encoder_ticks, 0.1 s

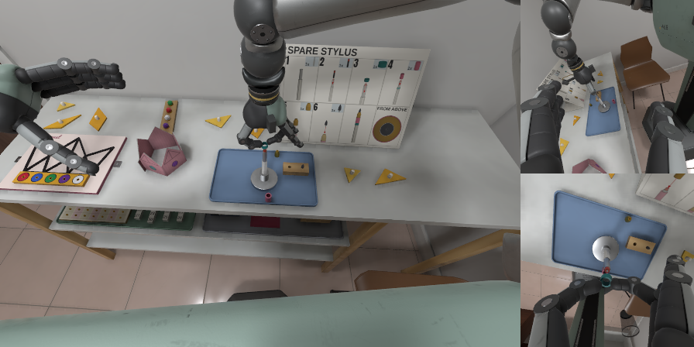R joints 119 13 -114 101 -70 23 -106, 502 -43 172, 1 -3 -100, 21 -98 4, 11, tips 0 -16 128, 23 89 140, 0 12 129, -23 85 142. L joints 27 81 -3 119 -59 58 127, 405 222 362, -4 -93 -36, -89 19 -40, 126, tips 0 76 145, 23 -74 147, 0 -74 147, -23 -74 147. Torso joints 669. Camera 124 -4 604, 56 -4 -83, -7 -100 0
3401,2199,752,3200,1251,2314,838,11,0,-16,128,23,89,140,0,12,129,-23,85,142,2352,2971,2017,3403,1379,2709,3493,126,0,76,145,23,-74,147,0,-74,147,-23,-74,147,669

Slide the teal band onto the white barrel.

3392,2205,748,3212,1255,2302,844,0,0,-12,126,23,89,140,0,6,126,-23,90,139,2349,2972,2020,3402,1379,2710,3492,126,0,76,145,23,-74,147,0,-74,147,-23,-74,147,669
